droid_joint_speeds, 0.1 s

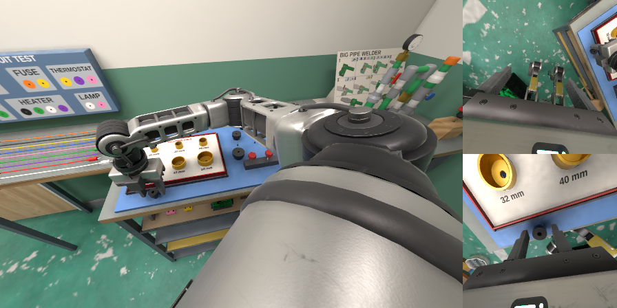R joints 69 35 -79 103 -107 92 -68, 423 -118 802, 0 0 -100, -72 -70 0, 45. L joints 115 40 -86 111 116 -102 74, 361 136 1057, 0 0 -100, 0 -100 0, 110. Torso joints 340. Base. Head -53 46. Camera 88 -65 1215, 42 -56 -72, -80 -60 0

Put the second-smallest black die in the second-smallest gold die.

[0.00, 0.00, 0.00, 0.00, 0.00, 0.00, 0.00, 0.95, 0.00, 0.00, 0.00, 0.00, 0.00, 0.00, 0.00, 0.00, 0.000, 0.000, 0.000, 0.00, 0.00, 0.00]
